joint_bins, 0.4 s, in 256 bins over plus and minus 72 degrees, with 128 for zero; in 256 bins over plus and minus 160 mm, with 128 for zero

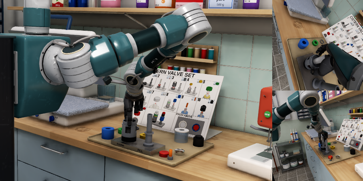R joints 117 32 -134 119 -125 31 -113, 486 -8 104, 1 -1 -100, 75 66 0, 63, tips 15 7 124, 24 86 125, 7 86 125, -10 40 66, -21 40 60. Torso joints 759. Base. Camera -618 -881 469, 78 60 -17, 61 -79 4

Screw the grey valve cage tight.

133 125 120 125 141 112 107 170 128 128 128 128 128 128 128 128 128 128 128 128 128 128 128 128 128 128 128
